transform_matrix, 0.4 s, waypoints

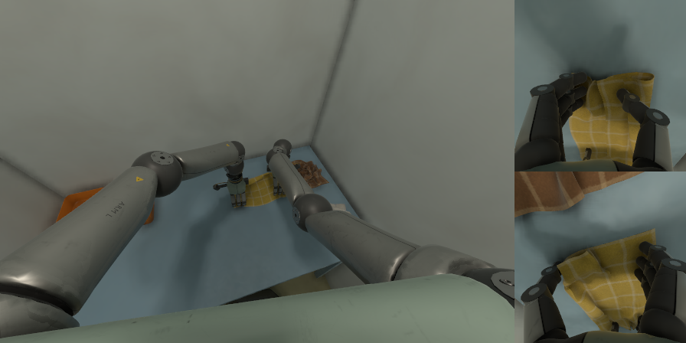R 655 -172 817, 0 2 -100, -100 -2 0, 109, tips 0 -64 145, 23 64 146, 0 63 147, -23 63 147. L 590 28 818, -1 2 -100, 100 9 -1, 45, tips 0 35 145, 23 -28 146, 0 -28 146, -23 -34 146. Base. Head -7 52. Camera 130 -10 1590, 61 -7 -79, -12 -99 0
right matrix: 0.024 -1.000 -0.004 0.655 -1.000 -0.024 0.018 -0.172 -0.018 0.004 -1.000 0.817; gripper: 0.109; thumb: 0.000 -0.064 0.145; index: 0.023 0.064 0.146; middle: 0.000 0.063 0.147; ring: -0.023 0.063 0.147
left matrix: -0.095 0.995 -0.009 0.590 0.995 0.095 0.020 0.028 0.021 -0.007 -1.000 0.818; gripper: 0.045; thumb: 0.000 0.035 0.145; index: 0.023 -0.028 0.146; middle: 0.000 -0.028 0.146; ring: -0.023 -0.034 0.146
base: 0.000 0.000 0.000
head: -0.120 0.902

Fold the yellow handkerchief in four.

right matrix: 0.025 -1.000 0.001 0.657 -1.000 -0.024 0.019 -0.171 -0.019 -0.001 -1.000 0.815; gripper: 0.113; thumb: 0.000 -0.067 0.145; index: 0.023 0.063 0.147; middle: 0.000 0.065 0.147; ring: -0.023 0.064 0.147
left matrix: -0.095 0.995 -0.010 0.596 0.995 0.095 0.019 0.029 0.020 -0.009 -1.000 0.816; gripper: 0.054; thumb: 0.000 0.038 0.145; index: 0.023 -0.035 0.146; middle: 0.000 -0.036 0.146; ring: -0.023 -0.035 0.146
head: -0.117 0.901
